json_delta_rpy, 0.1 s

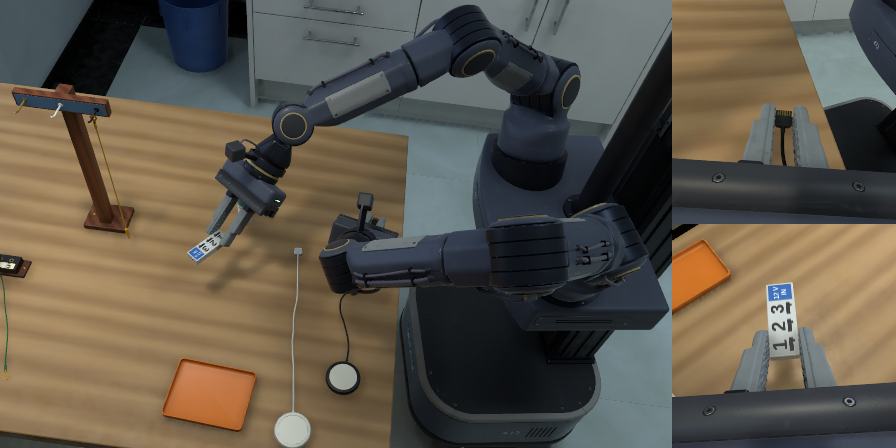R 696 146 118, 53 52 -67, 70 -72 0, 24. L 417 65 52, -34 -80 -50, -92 39 0, 14. Camera 592 815 1009, -8 -61 -79, -100 4 7

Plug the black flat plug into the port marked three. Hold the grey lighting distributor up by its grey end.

{"right": {"position": {"x": -13.1, "y": -10.6, "z": 8.6}, "rotation": {"roll": 0.2, "pitch": -0.3, "yaw": 4.0}, "grip": 0.00}, "left": {"position": {"x": 2.5, "y": 5.2, "z": 0.5}, "rotation": {"roll": -0.1, "pitch": 0.0, "yaw": -1.8}, "grip": 0.00}}
